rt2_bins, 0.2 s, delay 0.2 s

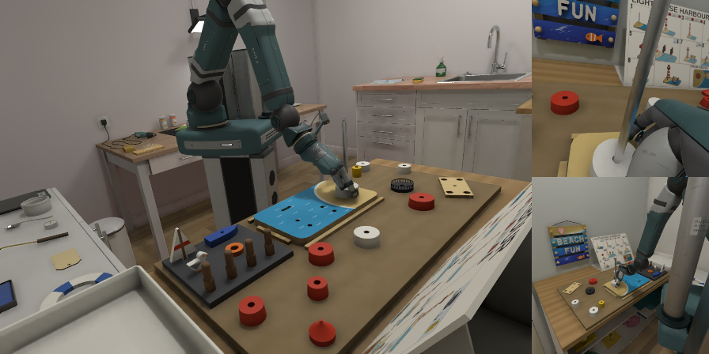R 243 478 915, -26 42 -87, 85 53 0, 34, tips 14 13 124, 15 81 125, 6 44 67. Base. Camera 1002 603 1239, -86 -39 -34, -37 92 -12

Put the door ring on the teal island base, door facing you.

0 129 125 128 128 128 128 147 128 124 128 128 131 128 128 128 131 128 128 128
